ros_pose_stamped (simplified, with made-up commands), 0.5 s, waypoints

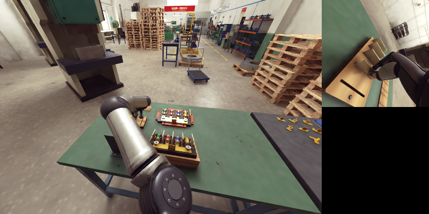R 354 -626 911, 3 -18 -98, 99 -9 5, 0, tips 13 33 105, 14 45 106, 6 37 58, -9 34 51. Base. Head -80 38. Camera 66 -88 1456, 14 -78 -62, -98 -17 0
pose: {position: {x: 0.3545, y: -0.6259, z: 0.9106}, orientation: {x: 0.737, y: 0.670, z: -0.048, w: 0.077}}
gripper: {position: 0.0000}
thumb: {thumb_x: 0.0126, thumb_y: 0.0327, thumb_z: 0.1048}
index: {index_x: 0.0137, index_y: 0.0446, index_z: 0.1059}
middle: {middle_x: 0.0057, middle_y: 0.0366, middle_z: 0.0578}
ring: {ring_x: -0.0087, ring_y: 0.0342, ring_z: 0.0513}
base: {forward: 0.0000, left: 0.0000, turn_left: 0.000}
head: {pan: -1.396, tilt: 0.662}

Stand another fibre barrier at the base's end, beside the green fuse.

pose: {position: {x: 0.3182, y: -0.6498, z: 0.9586}, orientation: {x: 0.735, y: 0.670, z: -0.061, w: 0.079}}
gripper: {position: 0.0005}
thumb: {thumb_x: 0.0136, thumb_y: 0.0412, thumb_z: 0.1019}
index: {index_x: 0.0151, index_y: 0.0354, index_z: 0.1028}
middle: {middle_x: 0.0057, middle_y: 0.0376, middle_z: 0.0535}
ring: {ring_x: -0.0087, ring_y: 0.0352, ring_z: 0.0484}
base: {forward: -0.0002, left: 0.0000, turn_left: 0.000}
